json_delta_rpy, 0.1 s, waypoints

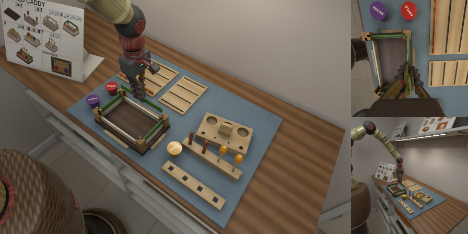R 527 200 119, 1 0 -100, 91 42 1, 5. Base. Camera 358 -326 695, 32 52 -79, 87 -49 3

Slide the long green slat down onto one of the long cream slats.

{"arm": {"position": {"x": -1.2, "y": -3.6, "z": -0.5}, "rotation": {"roll": -0.4, "pitch": 0.3, "yaw": 0.1}, "grip": 0.00}, "base": {"forward": 0.6, "left": -0.1, "turn_left": 0.0}}
